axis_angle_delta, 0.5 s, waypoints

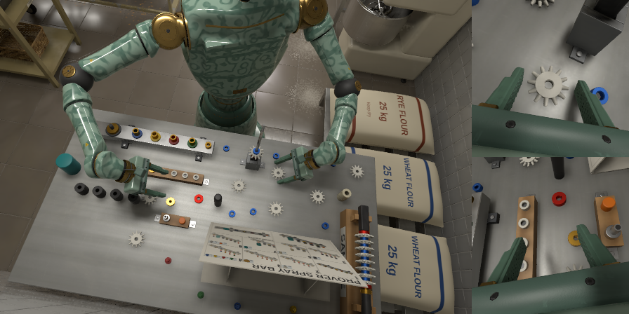R 494 -365 94, 19 68 -71, 96 -28 -1, 70. L 525 53 17, -13 -70 -71, -98 19 -1, 70. Base. Camera 850 -275 1029, -38 17 -91, 27 96 6

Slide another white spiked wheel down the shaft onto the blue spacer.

right position: 0.8 -6.0 -3.1; rotation: -0.14 0.00 -0.99 1.8
left position: 0.0 0.0 0.0
base: 0.0 0.0 0.0
